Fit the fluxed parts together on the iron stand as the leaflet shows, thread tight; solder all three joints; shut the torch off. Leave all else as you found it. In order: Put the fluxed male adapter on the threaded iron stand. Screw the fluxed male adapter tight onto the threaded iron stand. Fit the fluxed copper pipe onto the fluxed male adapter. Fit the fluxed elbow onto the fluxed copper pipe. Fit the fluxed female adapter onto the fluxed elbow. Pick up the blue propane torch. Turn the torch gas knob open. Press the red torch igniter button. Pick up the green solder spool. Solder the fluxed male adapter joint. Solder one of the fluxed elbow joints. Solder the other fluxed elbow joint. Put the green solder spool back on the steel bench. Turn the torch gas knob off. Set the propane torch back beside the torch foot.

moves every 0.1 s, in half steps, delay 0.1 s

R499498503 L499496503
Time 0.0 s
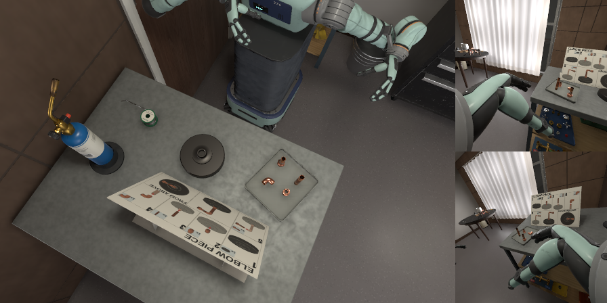C571 R519679413580553472464505407081t513490603i518589604m503590605e433698461 L612702376425561474477512597081t513510603i518411604m503411605e666736449

R499492504e496488508 L499490504e508482510
R503478508498500501500e490460525 L502478506498500501500e519450534
R503462509e489436540 L503462508e525422546
R502450510498500501500e493428545 L502452510e525408540
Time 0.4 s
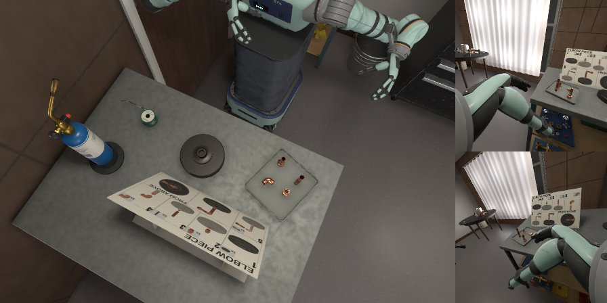C571 R519676414580553472464504407081t513490603i518589604m503590605e432693464 L612699376424560474477512596081t513510603i518411604m503411605e668730453

R500444506e496426542 L503444508e526402531
R499446503e500432536 L501446502e522408520
R496452499e501440532 L497452499e517420513
R496460499e501450527 L497460499e514436510
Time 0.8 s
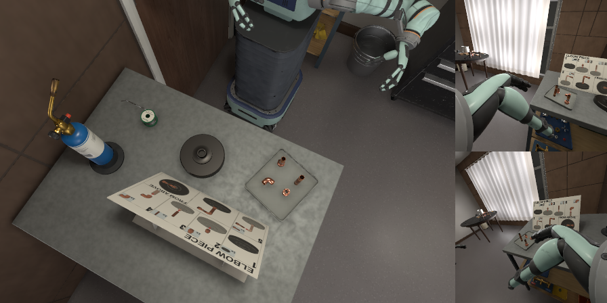C571 R520664415580553472464503407081t513490603i518589604m503590605e432676473 L612687377424560474477512596081t513510603i518411604m503411605e674709460

R498464501e504456522 L499462503e512444509
R499460503e504452522 L499458504e512440509
R499462503e504456522 L499462503e511444507
R497462503e504454522 L499462503e510442505
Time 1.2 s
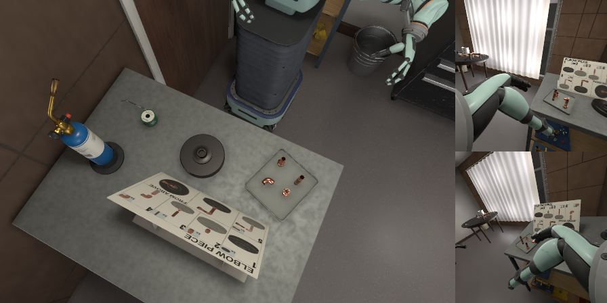C571 R520656414580553472464504407081t513490603i518589604m503590605e433665478 L612679376424560474477512596081t513510603i518411604m503411605e677695463

R494460502e504450522 L496456501e512434504
R497500503 L498494507e500508500
Le497518503
R498494505
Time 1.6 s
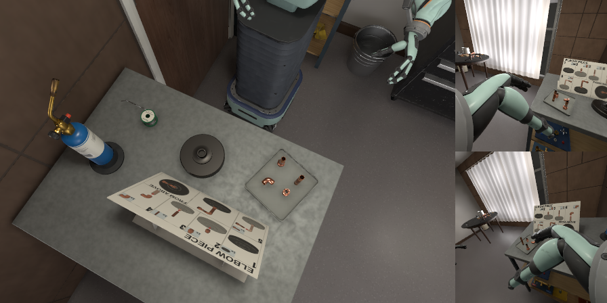C571 R520653414580553472464504407081t513490603i518589604m503590605e433661480 L612677376424560474476512596081t513510603i518411604m503411605e678689463

L497494503
hold
hold
B503506498
B510517495
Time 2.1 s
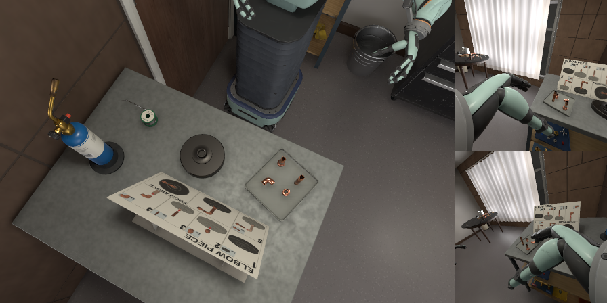C571 R520653414580553472464504407081t513490603i518589604m503590605e433661480 L612677376424560474476512596081t513510603i518411604m503411605e678690463

B516529492
B522539489
B526547487
B528550486
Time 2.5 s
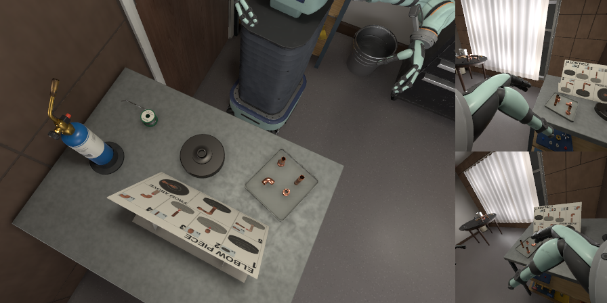C571 R523653405579553469462503408081t513490603i518589604m503590605e439661471 L614676364424560475479513597081t513510603i518411604m503411605e683690448

B528549486
B525544487
B520536490
B514526493
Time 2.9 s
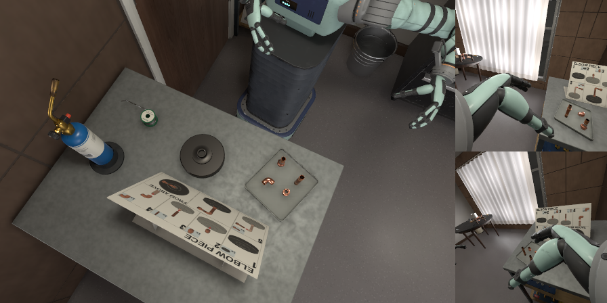C571 R532653382578553466458504409081t513490603i518589604m503590605e450661455 L622677338423560479483512598081t513510603i518411604m503411605e693690422

B508514496
hold
hold
hold
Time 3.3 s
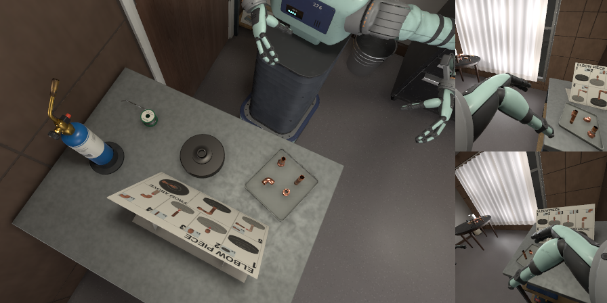C571 R535653376577553465457504410081t513490603i518589604m503590605e453661450 L623677331422560480484512598081t513510603i518411604m503411605e696690413

hold
hold
hold
hold
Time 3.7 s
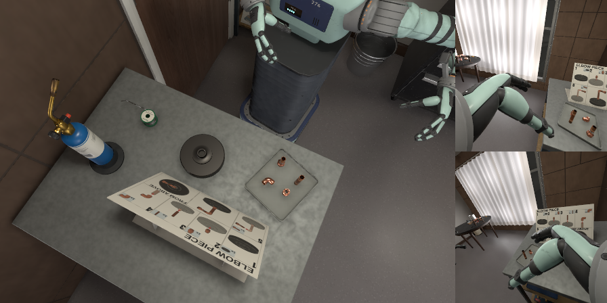C571 R534653377577553465457504410081t513490603i518589604m503590605e453661449 L623677331423560480484512598081t513510603i518411604m503411605e696690413

hold
hold
hold
R501490504e500486506 L501490502e507478506
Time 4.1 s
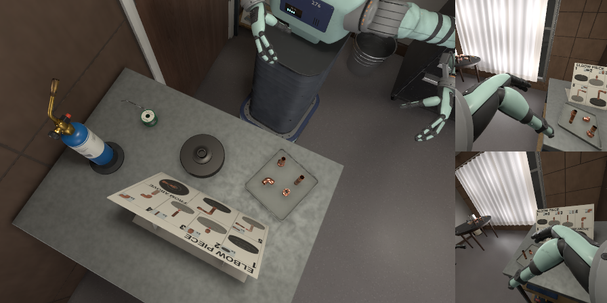C571 R534653377577553465457504410081t513490603i518589604m503590605e453661449 L623677332423560480484512598081t513510603i518411604m503411605e696690413

R501476504e501458521 L501478504e510446516
R502468506498500501500e503444526 L502468506e513430519
R500474506e502454523 L500472506e510436511
R497488503500500500500e500474513 Le507462506
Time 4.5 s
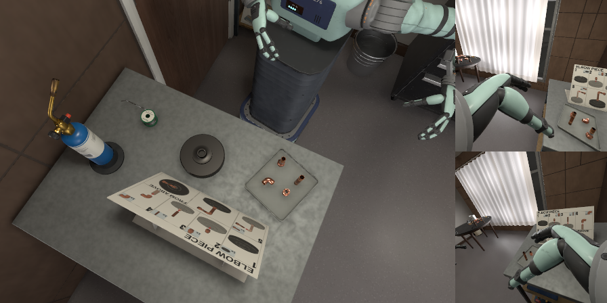C571 R535649377577553465457503410081t513490603i518589604m503590605e454653453 L623673332423560480484512598081t513510603i518411604m503411605e698680416

L497496499
L497498497
hold
R499496504
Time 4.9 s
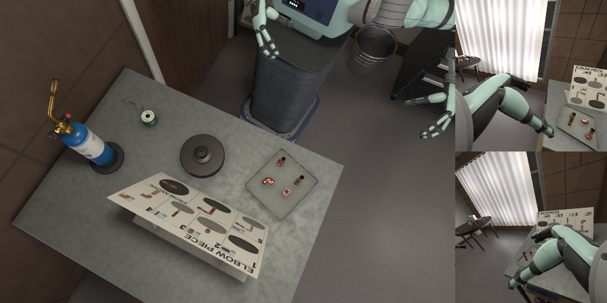C571 R534648377577553465457503410081t513490603i518589604m503590605e454650455 L623672331423560480484512598081t513510603i518411604m503411605e698675416

R500496506
R502496506501500497500
R504498505504498494500
R507500506507494491500
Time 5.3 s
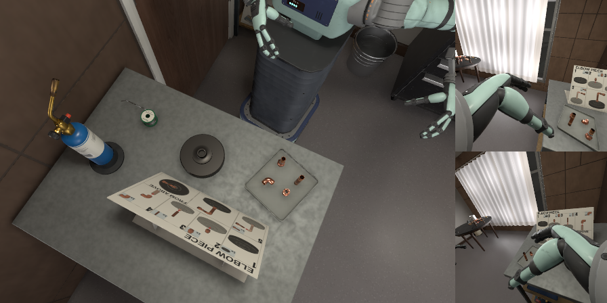C571 R534648377578553465457504410081t513490603i518589604m503590605e454650454 L623671332423560480484512598081t513510603i518411604m503411605e698675416

R512502510511492483500e500504500
R518500515515490477500e498506501
R521496518519488472500e499514496
R524490519523486464500e499516496
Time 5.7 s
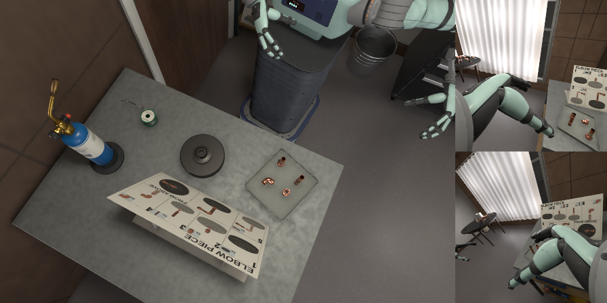C571 R537649379585545474463517408081t513490603i518589604m503590605e454651454 L623672331423560480484512598081t513510603i518411604m503411605e698675416

R524484519527486456500e499518496
R524476519530486449500e498524494
R520466518532486441500e497526497
R511454513534486436500e497526497
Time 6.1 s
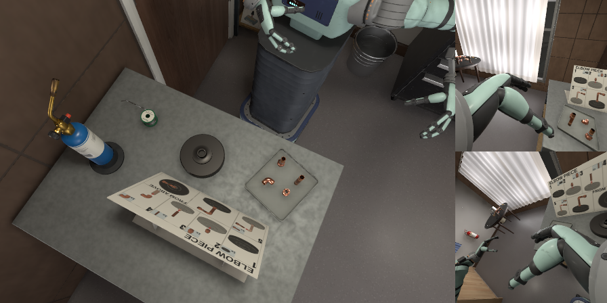C571 R544645383598518490483544412081t513490603i518589604m503590605e453655453 L623672331423560480484512598081t513510603i518411604m503411605e698675416

R500444506536488429500e499530496
R487436498540490424500e499534496
R470430488543494418500e499536496
R452432473547498413500e499538496
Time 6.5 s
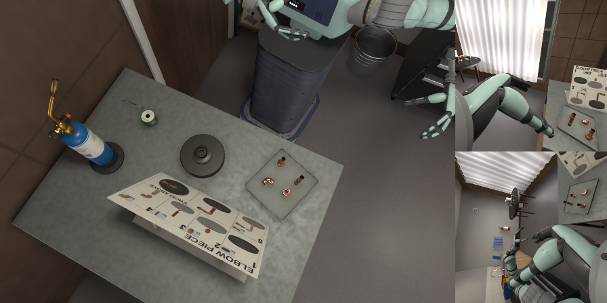C571 R544631384594466497521566428081t513490603i518589604m503590605e453661453 L623671331423560480484512598081t513510603i518411604m503411605e698675416

R431438457551500411500e501540496
R414452444552504411500e501540497
R399472435558508408500e502542499
R390496427563508409500e504544499
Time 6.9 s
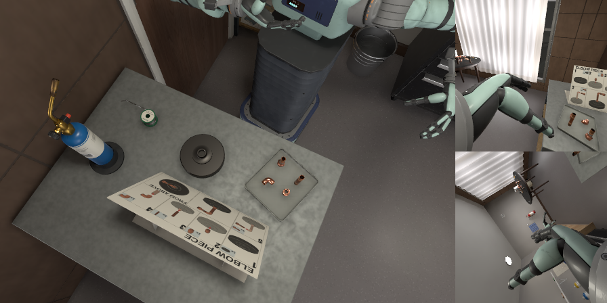C571 R528617373553420474566559453081t513490603i518589604m503590605e453668452 L623672331423560480484512598081t513510603i518411604m503411605e698675416

R383522424565508410500e504542501
R382550422568508413500
R382576428571510414500
R386600439573510414500e503548508
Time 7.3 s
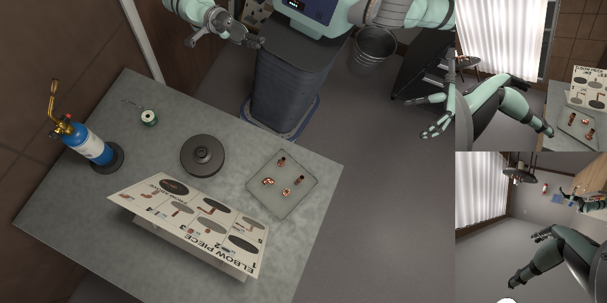C571 R501622354495427431593522470081t513490603i518589604m503590605e453677453 L623671331423560480484512598081t513510603i518411604m503411605e698675416

R390620455575508415500e504552511
R399634475576506417500e504550518
R409640497574506417500e504548522
R423642517570504419500e505548526
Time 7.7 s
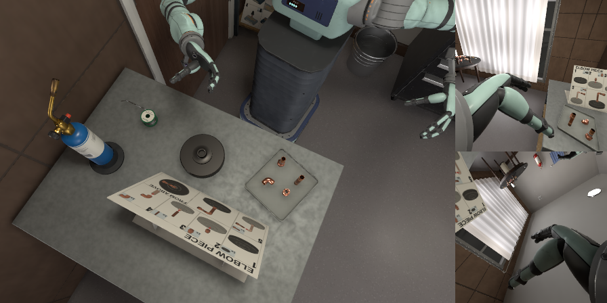C571 R475650343461492408591478464081t513490603i518589604m503590605e454687456 L623671331423560480484512598081t513510603i518411604m503411605e698675416

R441634537567502422500e506546528
R457618550561498427500e505540530
R472602557554494431500e505536530
R484584561546492439500e506532528
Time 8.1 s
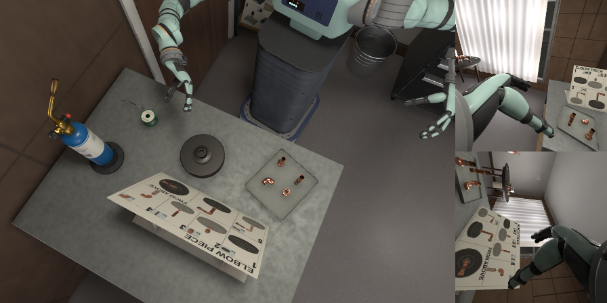C571 R462683350476557421568452445081t513490603i518589604m503590605e455697463 L623672331423560480484512598081t513510603i518411604m503411605e698675416

R490564561538492448500e505528526
R495548557530490455500e504522522
R500534551524490461500e505518519
R501522542519492470500e504512516
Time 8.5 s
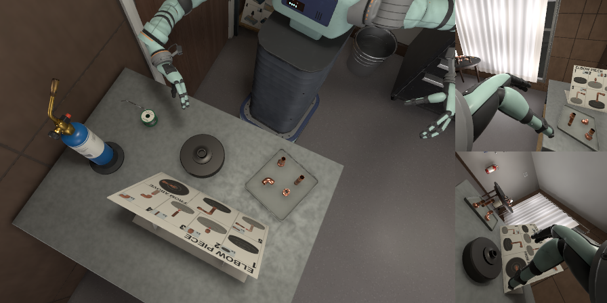C571 R461700364511580442550445433081t513490603i518589604m503590605e456704469 L623671331423560480484512598081t513510603i518411604m503411605e698675416

R501516532513494478500e502508510
R500508523509494484500e502506506
R500502513
R500500506501500497500
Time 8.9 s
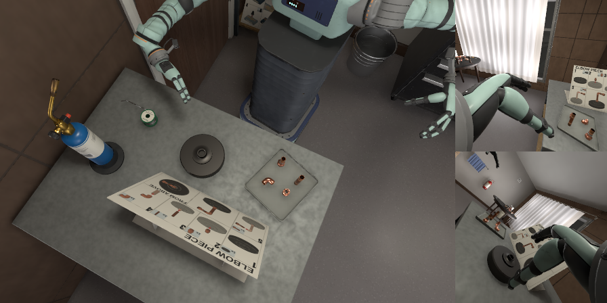C571 R461704372530582451543443430081t513490603i518589604m503590605e457706472 L623671332423560480484512598081t513510603i518411604m503411605e698675416

hold
R501496502
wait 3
R501496504
R501494504
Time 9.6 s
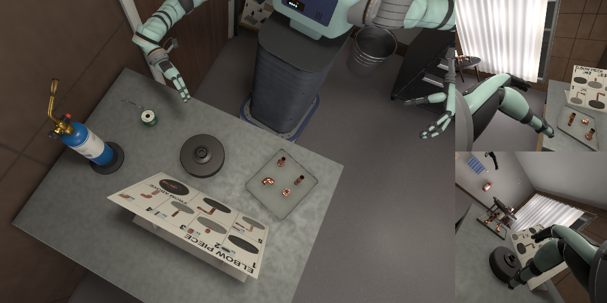C571 R461704372531582452542443429081t513490603i518589604m503590605e457707473 L623671331423560480484512598081t513510603i518411604m503411605e698675416

hold
hold
hold
B505501498
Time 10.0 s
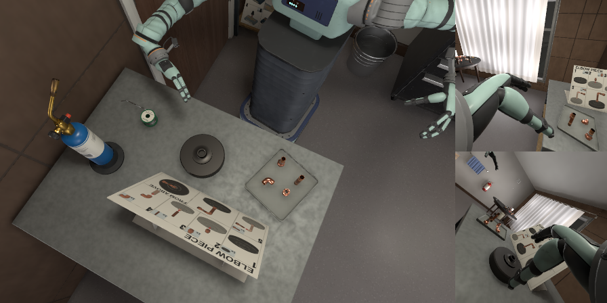C571 R462704372531582452542443429081t513490603i518589604m503590605e457707473 L623671331423560480484512598081t513510603i518411604m503411605e698675416

B516502492
B531503486
B543505480
B552506476
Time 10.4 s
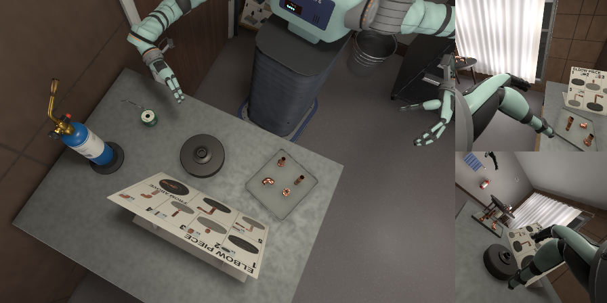C571 R455703369529582450540443429081t513490603i518589604m503590605e453707469 L615671323422560482487513598081t513510603i518411604m503411605e694675407

B555505475
B552505476
B544505479
B533503484
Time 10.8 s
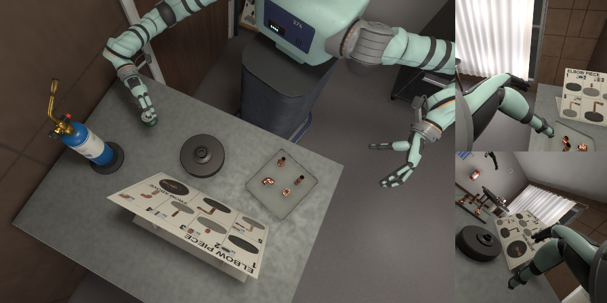C571 R434705356526582449534443425081t513490603i518589604m503590605e442707459 L590672298421560489495512599081t513510603i518411604m503411605e677675379

B518502491
hold
hold
hold
